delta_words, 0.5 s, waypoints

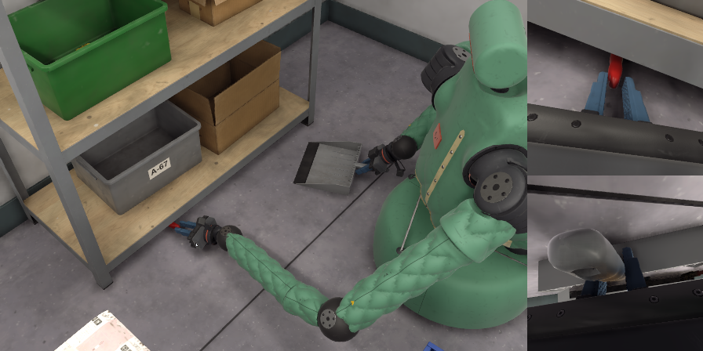R 344 1516 1469, -65 73 21, -30 0 -95, 22. L -316 1519 1196, -86 26 44, 45 0 89, 22. Camera 1548, -1 73 69, 100 2 0

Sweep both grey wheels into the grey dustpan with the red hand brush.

R up 1 tipaway 0 close 22 L left 62 up 4 near 106 cw 8 close 21
